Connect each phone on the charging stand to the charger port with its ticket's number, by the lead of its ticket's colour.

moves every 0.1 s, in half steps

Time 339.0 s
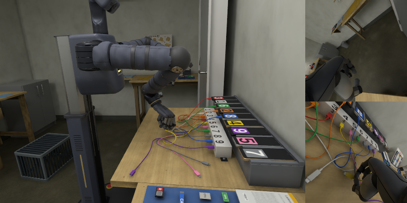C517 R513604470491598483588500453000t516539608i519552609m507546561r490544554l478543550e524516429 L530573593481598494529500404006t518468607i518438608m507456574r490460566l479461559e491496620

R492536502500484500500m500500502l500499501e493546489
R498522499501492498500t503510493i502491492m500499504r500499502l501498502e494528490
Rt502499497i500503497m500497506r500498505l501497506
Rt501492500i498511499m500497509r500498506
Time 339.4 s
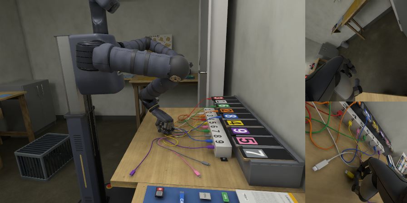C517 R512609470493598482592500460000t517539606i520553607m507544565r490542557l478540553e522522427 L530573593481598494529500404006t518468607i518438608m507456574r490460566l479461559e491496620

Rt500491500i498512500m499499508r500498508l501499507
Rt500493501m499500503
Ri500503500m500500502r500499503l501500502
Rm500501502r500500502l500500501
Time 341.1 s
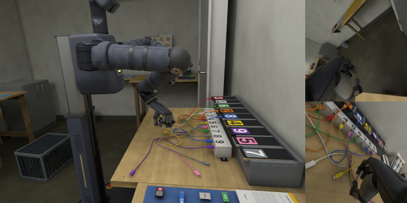C517 R510598466493598482592499460009t518530606i518564607m506543574r490540566l478539560e523515422 L530573593481598494529500404006t518468607i518438608m507456574r490460566l479461559e491496620

R504490470500518500500
R507482446500530500500
R508476423500542500500
R509472410499550502500
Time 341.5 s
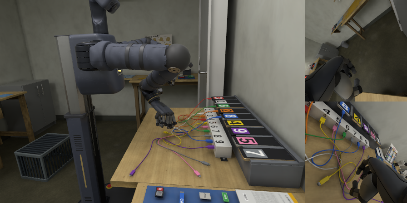C517 R511595455489598485581500441009t518530606i518564607m506543574r490540566l478539560e519512410 L530573593481598494529500404006t518468607i518438608m507456574r490460566l479461559e491496620

R511468404499554502500
R510468401500556500500
R510468401500556500500
R510468401500556500500
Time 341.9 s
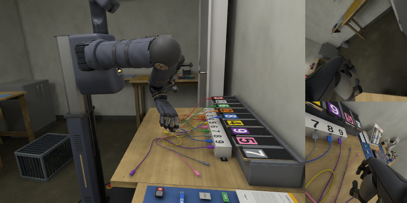C517 R513589436484598490554500416009t518530606i518564607m506543574r490540566l478539560e508506389 L530573593481598494529500404006t518468607i518438608m507456574r490460566l479461559e491496620

R512468402500554500500
R512470402497554501500
R510470401497556501500
R509468403500556500500
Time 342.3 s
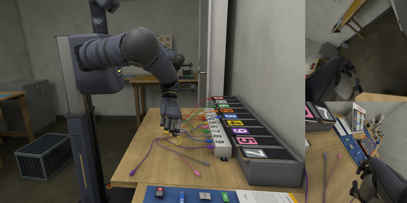C517 R515582415481598497515500401009t518530606i518564607m506543574r490540566l478539560e491502372 L530573593481598494529500404006t518468607i518438608m507456574r490460566l479461559e491496620

R511468404500554500500
R509470407497550501500
R507474418497546501500
R506480439500536500500
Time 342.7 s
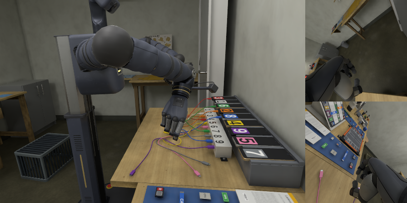C517 R517575394481598505475500403009t518530606i518564607m506543574r490540566l478539560e478501364 L530573593481598494529500404006t518468607i518438608m507456574r490460566l479461559e491496620

R505488461500522500500
R502494480498510499500
hold
hold
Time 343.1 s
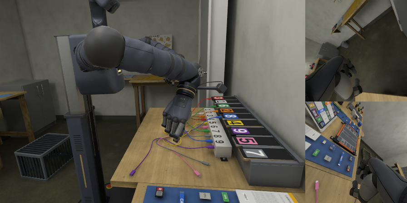C517 R518573387483598508460500408009t518530606i518564607m506543574r490540566l478539560e475501363 L530573593481598494529500404006t518468607i518438608m507456574r490460566l479461559e491496620

hold
B500500497
R500500500 B500500487
B500500473
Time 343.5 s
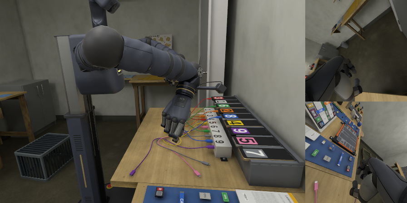C517 R516573386483598508460500409009t518530606i518564607m506543574r490540566l478539560e473501362 L531573592481598495528500404006t518468607i518438608m507456574r490460566l479461559e493496619

R499500497 B500500459
R498500496 L500498496 B500500448
R498500496 B500500439
R498500499500502500500 L501500498 B500500432
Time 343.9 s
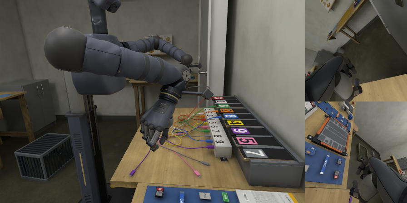C517 R502573375484598510448500414009t518530606i518564607m506543574r490540566l478539560e452501357 L543573578480598497516500401006t518468607i518438608m507456574r490460566l479461559e511496608

R498500499 L501500498 B500500428
B500500426
B500500427
B500500431
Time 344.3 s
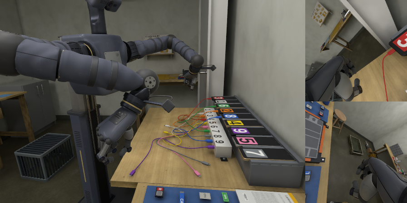C517 R473573362486598513430500428009t518530606i518564607m506543574r490540566l478539560e421501355 L558573550480598501494500400006t518468607i518438608m507456574r490460566l479461559e534496586

L499500502 B500500438
B500500447
B500500458
L501500503 B500500471
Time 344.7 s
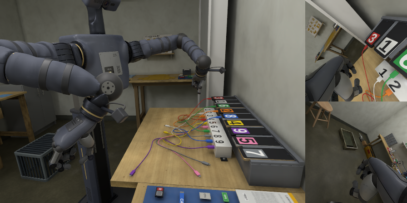C517 R448573356489598516419500442009t518530606i518564607m506543574r490540566l478539560e397501358 L566573525481598505476500403006t518468607i518438608m507456574r490460566l479461559e548496567

R503500502 L500500504 B500500485
R505500503500498500500
R503498502
hold
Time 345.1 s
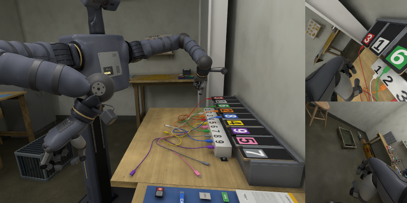C517 R443573355490598516417500445009t518530606i518564607m506543574r490540566l478539560e394501359 L567573520481598506472500404006t518468607i518438608m507456574r490460566l479461559e549496564

hold
hold
L492502493500490500500
L484506484500480500500
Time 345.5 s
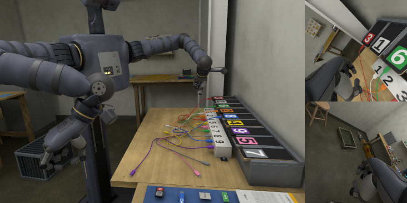C517 R443573355490598516417500445009t518530606i518564607m506543574r490540566l478539560e394501359 L566573520481598505475500403006t518468607i518438608m507456574r490460566l479461559e550496564

L474512473500464500500
L464516462500452500500
L458520454500444500500
L454520449500438500500
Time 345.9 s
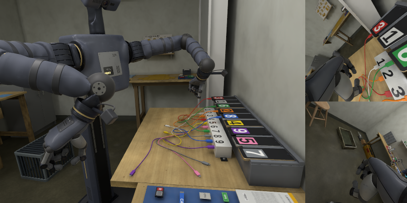C517 R443573355490598516417500445009t518530606i518564607m506543574r490540566l478539560e394501359 L559577512481598499508501400006t518468607i518438608m507456574r490460566l479461559e553498557

L453520451499436502500e510510471
L453520451497436501500e507510481
L453520451498436499500e504510489
L453520451500436500500
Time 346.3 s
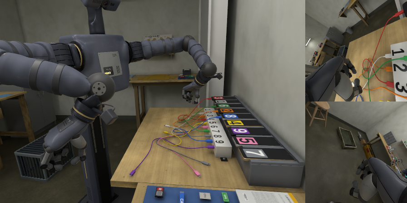C517 R443573355490598516417500445009t518530606i518564607m506543574r490540566l478539560e394501359 L548581501484598490554500416006t518468607i518438608m507456574r490460566l479461559e554500551

L453522451499436502500
L454522449497436501500
L452520448498436499500
L451520450498436499500
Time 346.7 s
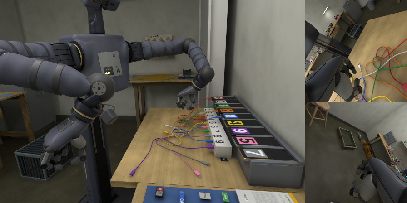C517 R443573355490598516417500445009t518530606i518564607m506543574r490540566l478539560e394501359 L538586489491598484587500450006t518468607i518438608m507456574r490460566l479461559e555504551

L453520451497436501500
L454520449497436501500e498510508
L452520448498436499500e500502504
L452520448498436499500e500502500
